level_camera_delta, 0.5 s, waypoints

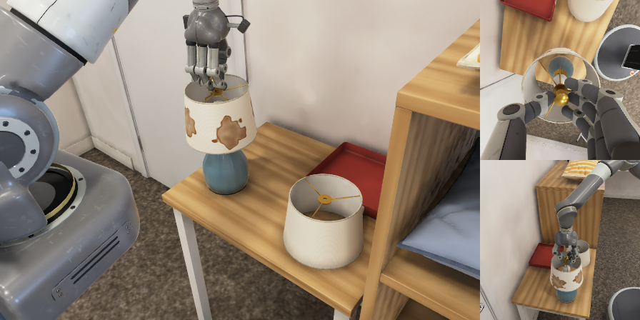R -95 447 963, 1 100 1, -44 1 -90, 23, tips 0 -22 175, 30 16 176, 0 24 179, -30 15 176. Camera 786, -4 59 80, 100 7 0

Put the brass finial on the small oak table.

R499488499500499501485t500509497i500499500m500489497r500499500
